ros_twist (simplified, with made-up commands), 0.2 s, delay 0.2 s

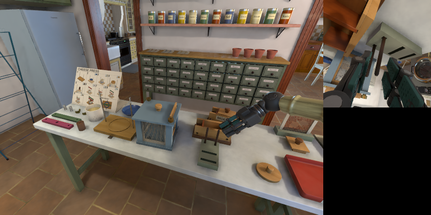R 731 -242 127, -9 74 -66, -99 -11 1, 32. Base. Camera 140 9 581, 86 10 -51, 11 -99 0

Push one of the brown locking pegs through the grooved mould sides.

twist: {linear: {x: -0.008, y: -0.002, z: -0.011}, angular: {x: 0.09, y: 0.02, z: -0.10}}
gripper: {position: 0.032}
cmd_vel: {linear: {x: 0.000, y: 0.000}, angular: {z: 0.00}}
